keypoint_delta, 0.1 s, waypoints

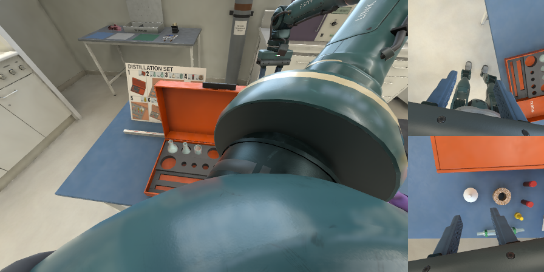R 264 306 544, 2 98 -18, -100 1 -6, 46. L -330 138 28, -8 100 4, 58 1 82, 60. Base. Head -55 50. Camera 571, 0 77 64, 100 0 0

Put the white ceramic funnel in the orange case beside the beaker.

R525541497494497482494499506 L501500500498499500498498500 B500500500 E502500
